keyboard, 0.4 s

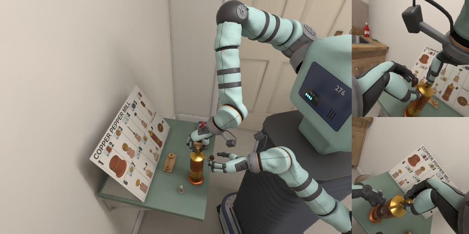R 61 629 463, 0 100 -1, -99 0 11, 9, tips 13 29 104, 20 48 104, 5 54 105. L 119 626 421, -58 47 67, 75 0 66, 32, tips 13 -17 105, 20 -62 105, 5 -62 105. Base. Camera 1686, -2 70 71, 100 3 0

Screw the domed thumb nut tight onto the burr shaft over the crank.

R> s1 e2 x9 L> s1 x1
